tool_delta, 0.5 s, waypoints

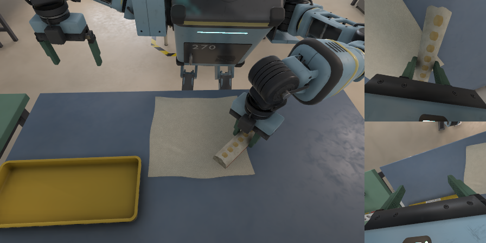R -291 365 477, 0 100 0, 100 0 -3, 110. L 176 479 298, 0 100 0, 69 0 -72, 42. Base. Camera 557, 1 81 59, 100 -1 0

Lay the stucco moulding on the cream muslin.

R500500500 L449419488500500564489 B500500500
